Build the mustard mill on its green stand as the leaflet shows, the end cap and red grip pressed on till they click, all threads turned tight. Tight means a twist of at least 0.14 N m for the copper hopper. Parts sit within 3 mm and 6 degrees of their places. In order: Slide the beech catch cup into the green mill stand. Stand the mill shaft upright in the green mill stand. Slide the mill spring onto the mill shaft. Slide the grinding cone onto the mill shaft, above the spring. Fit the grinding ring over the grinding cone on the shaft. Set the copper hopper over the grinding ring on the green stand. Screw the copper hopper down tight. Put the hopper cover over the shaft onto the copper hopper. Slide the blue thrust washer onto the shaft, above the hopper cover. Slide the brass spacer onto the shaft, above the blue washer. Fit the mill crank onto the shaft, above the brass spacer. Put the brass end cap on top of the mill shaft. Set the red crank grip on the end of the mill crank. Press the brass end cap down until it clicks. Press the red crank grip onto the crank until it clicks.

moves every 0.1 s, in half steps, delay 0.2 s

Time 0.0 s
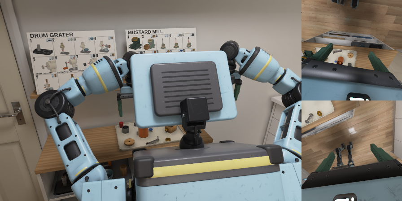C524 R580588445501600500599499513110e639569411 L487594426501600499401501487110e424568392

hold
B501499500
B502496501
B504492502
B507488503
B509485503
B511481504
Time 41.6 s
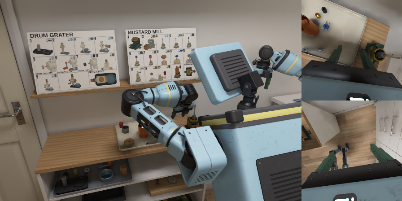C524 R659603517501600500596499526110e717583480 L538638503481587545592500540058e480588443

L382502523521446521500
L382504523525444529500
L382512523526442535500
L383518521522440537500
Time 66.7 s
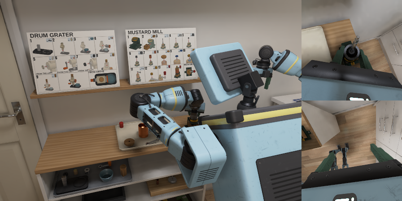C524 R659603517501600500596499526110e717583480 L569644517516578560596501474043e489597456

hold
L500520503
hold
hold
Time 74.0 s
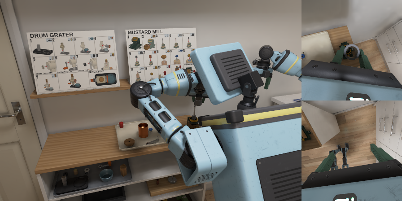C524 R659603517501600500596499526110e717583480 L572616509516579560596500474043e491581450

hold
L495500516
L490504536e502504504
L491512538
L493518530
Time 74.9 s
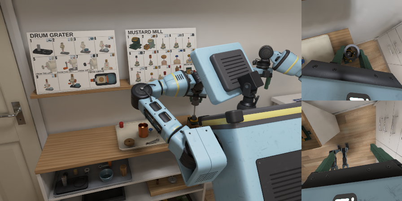C524 R659603517501600500596499526110e717583480 L570620517516579559596500474043e491584452

L500570500e494530508
L500568500e497526508
L500554500
L501540498
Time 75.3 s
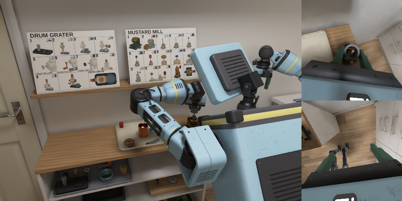C524 R659603517501600500596499526110e717583480 L570634517516579559596500474043e490591454

L501530498
L500526500
L500518500
hold
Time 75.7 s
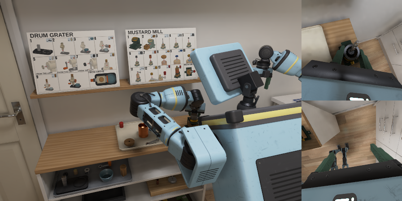C524 R659603517501600500596499526110e717583480 L570644516516579560597500474043e489595455

hold
hold
L499514502496496499500
L499510502496492499500
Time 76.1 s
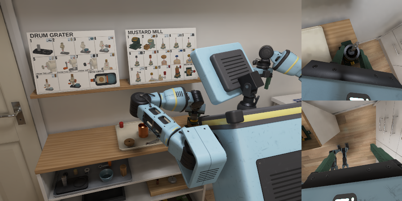C524 R659603517501600500596499526110e717583480 L570644516516578561596501474043e489596455

L502504504498492499500
L502502504498492499500
L502500504
L500500503500498500500
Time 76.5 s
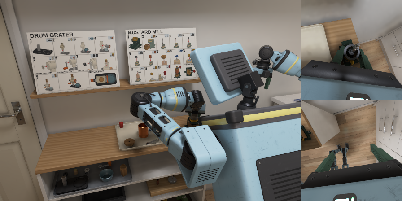C524 R659603517501600500596499526110e717583480 L569644516513578561598501478043e490595456

hold
hold
L502502501500504500500
L503502502500508500500
L503502502500510500500
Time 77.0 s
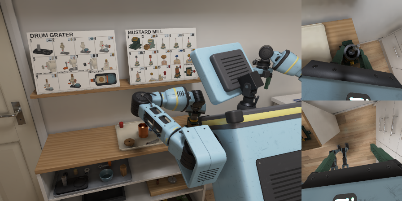C524 R659603517501600500596499526110e717583480 L569644516512579561598501480043e490595456

L502502501500510500500
L502502501500510500500
L503502502498510499500
L503502502500510500500
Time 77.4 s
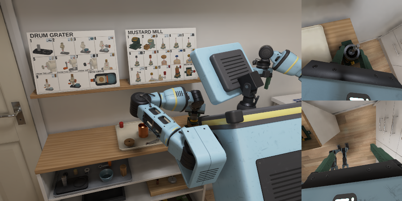C524 R659603517501600500596499526110e717583480 L569644516515578560597501474043e489596455

L502502504500508500500
L502502504500506500500
hold
hold
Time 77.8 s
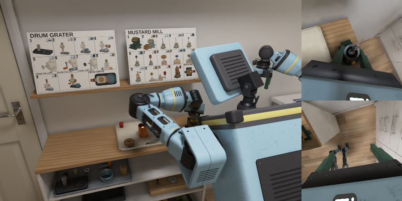C524 R659603517501600500596499526110e717583480 L570644516519579558595501468043e488596455

L502500504501498498500
L501500506501494498500
L502500504501492498500
L500502503503490500500
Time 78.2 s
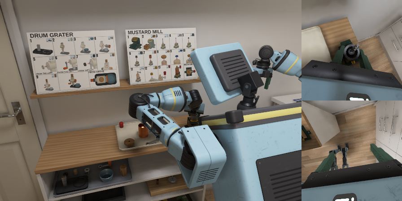C524 R659603517501600500596499526110e717583480 L570644516519579558595501468043e488596454

L500502503502490501500
L500502503500492500500
L500502503498492499500
L500502503500490500500
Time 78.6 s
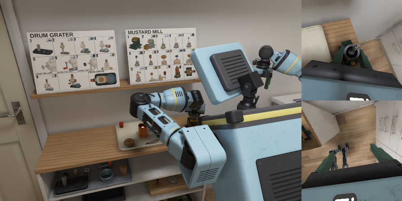C524 R659603517501600500596499526110e717583480 L570644516515578560597501475043e489596456

L500502503500490500500
L500502503500490500500
L502502501500490500500
L502502501498490499500
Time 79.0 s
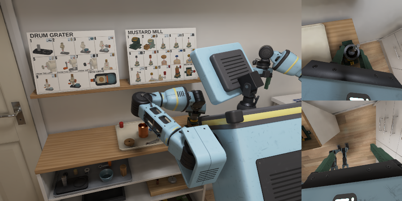C524 R659603517501600500596499526110e717583480 L569644516511579561598501481043e491595457

L502502501498494499500
hold
hold
L503504500500504500500
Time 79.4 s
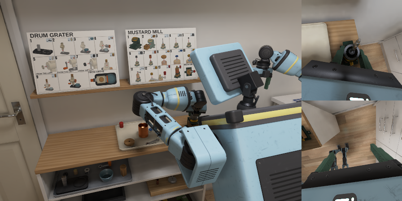C524 R659603517501600500596499526110e717583480 L569644517508578562599501487043e492595457

L503502500500508500500
L503502500497510500500
L503502500497508500500
L503504500500508500500
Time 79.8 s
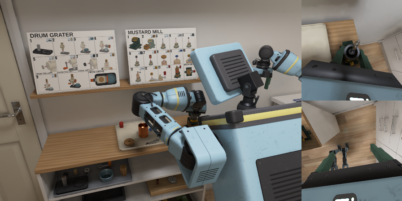C524 R659603517501600500596499526110e717583480 L569644517510578561599501483043e491595457

L503504500500510500500
L503504500498510499500
L502502501497510500500
L503502500499510502500
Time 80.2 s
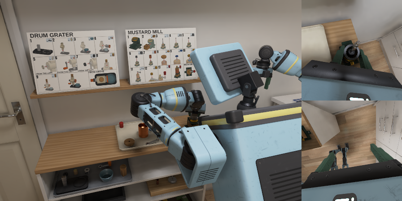C524 R659603517501600500596499526110e717583480 L570644516514578561597501477043e490596456

L502502501500510500500e492500494
L502502501500510500500e492500494
L502502501500510500500e494502495
L500502503500510500500e494504495
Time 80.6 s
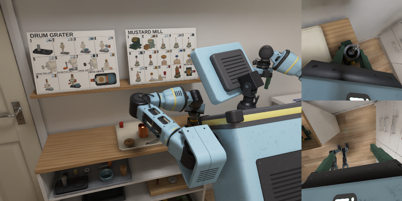C524 R659602517501600500596499526110e717583480 L570644516518579559595500470043e488596455

L502502504500510500500e494502495
L502502504502510501500
L502502504502510501500
hold
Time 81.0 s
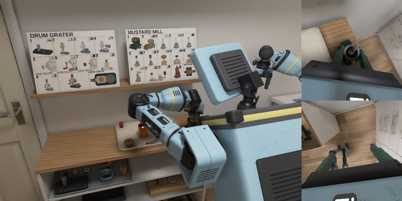C524 R659603517501600500596499526110e717583480 L570644516522579557593500464043e487596454

L502504504503506500500
hold
hold
L502486504500500500500
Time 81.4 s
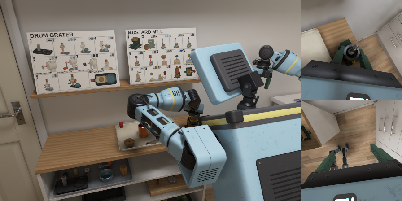C524 R659603517501600500596499526110e717583480 L570644516523579557592501461043e486597453

L502470504500498500500
L499456502500494500500
L498450499500492500500
L498450499500492500500
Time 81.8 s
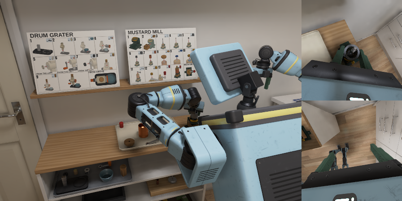C524 R659603517501600500596499526110e717583480 L570640517523579557593501462043e487595453

L500452500500494500500
L500452500500494500500
L500450500500492500500e509468494
L501452498500492500500e514466495
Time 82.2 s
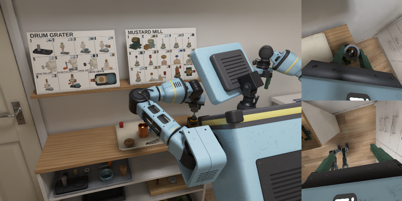C524 R659603517501600500596499526110e717583480 L570629516520579558594500467043e488590452

L501454496500494500500
L503462487500496500500
L507472475502496501500
L510484464
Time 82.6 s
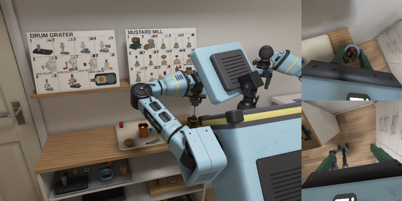C524 R659603517501600500596499526110e717583480 L570619516517579559596500472043e490583451

L511492463
L506498479
L502500494
hold
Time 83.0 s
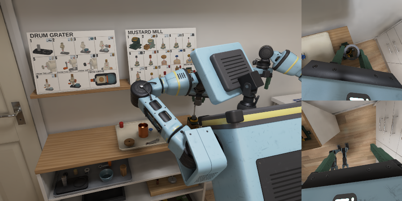C524 R659603517501600500596499526110e717583480 L572616509515579560596501474043e491580450

hold
hold
L494502518
L489504534500500497500
L486510537
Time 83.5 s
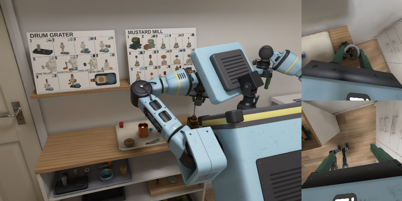C524 R659603517501600500596499526110e717583480 L572616508515579560596501474043e491580450

L489516531
L494528518e499510504
L498540506
L500554500
